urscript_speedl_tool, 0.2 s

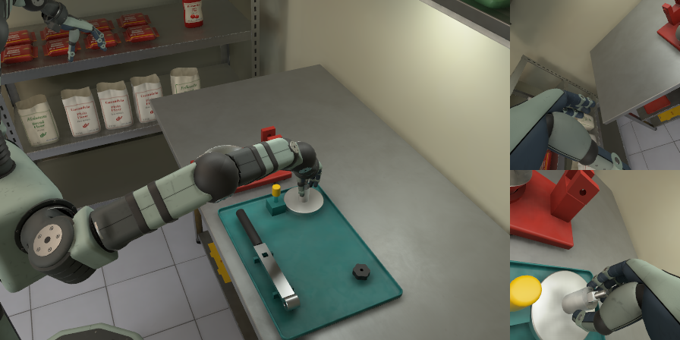R 127 852 962, 1 100 0, 39 -1 92, 30, tips 13 17 104, 18 60 105, 3 59 105, -10 61 102. L -464 595 1232, 0 100 0, -73 0 -68, 81, tips 13 10 103, 18 -89 104, 3 -89 105, -11 -90 102. Base. Camera 915, 0 64 77, 100 1 0

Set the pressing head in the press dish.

speedl(in_tool([-0.001, -0.001, 0.026, 0.00, 0.00, 0.00]), a=5) # right
rq_move(182) # right
set_thumb([0.000, 0.012, 0.000]) # right
set_index([0.000, -0.008, 0.000]) # right
set_middle([0.000, -0.016, 0.000]) # right
set_ring([0.000, -0.019, 0.000]) # right
speedl(in_tool([0.000, 0.000, 0.000, 0.00, 0.00, 0.00]), a=5) # left
rq_move(0) # left
set_thumb([0.000, 0.000, 0.000]) # left
set_index([0.000, 0.000, 0.000]) # left
set_middle([0.000, 0.000, 0.000]) # left
set_ring([0.000, 0.000, 0.000]) # left
set_base([0.000, 0.000, 0.00])
